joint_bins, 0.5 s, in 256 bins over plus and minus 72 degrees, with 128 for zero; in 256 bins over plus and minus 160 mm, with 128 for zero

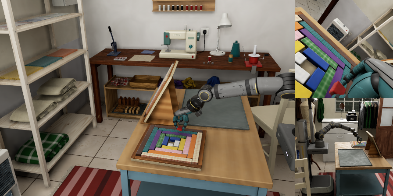R joints -44 57 -55 74 46 35 -1, 636 86 68, 2 -1 -100, 98 -21 2, 10, tips 12 24 104, 13 54 105, 6 38 53. Torso joints 468. Base. Camera 539 1178 702, 21 -89 -40, -98 -21 -3

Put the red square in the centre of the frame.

133 140 130 107 132 133 127 0 128 128 128 128 128 128 128 128 128 128 128 128 128
